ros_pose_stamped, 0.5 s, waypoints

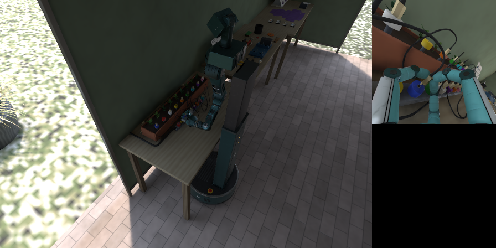R 312 -16 901, 85 -53 -1, -52 -83 20, 7, tips 0 -19 138, 6 3 135, -9 5 135. Base. Camera -397 1081 2154, 37 -57 -73, -85 -53 -1
pose: {position: {x: 0.3117, y: -0.0163, z: 0.9007}, orientation: {x: 0.700, y: -0.126, z: 0.653, w: 0.261}}
gripper: {position: 0.0074}
thumb: {thumb_x: 0.0000, thumb_y: -0.0191, thumb_z: 0.1383}
index: {index_x: 0.0059, index_y: 0.0034, index_z: 0.1347}
middle: {middle_x: -0.0087, middle_y: 0.0050, middle_z: 0.1353}
base: {forward: 0.0000, left: 0.0000, turn_left: 0.000}

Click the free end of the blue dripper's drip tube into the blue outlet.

pose: {position: {x: 0.3117, y: -0.0163, z: 0.8847}, orientation: {x: 0.700, y: -0.126, z: 0.652, w: 0.262}}
gripper: {position: 0.0115}
thumb: {thumb_x: 0.0000, thumb_y: 0.0078, thumb_z: 0.1172}
index: {index_x: -0.0161, index_y: -0.0086, index_z: 0.1087}
middle: {middle_x: 0.0143, middle_y: -0.0080, middle_z: 0.1094}
base: {forward: 0.0004, left: 0.0000, turn_left: 0.001}
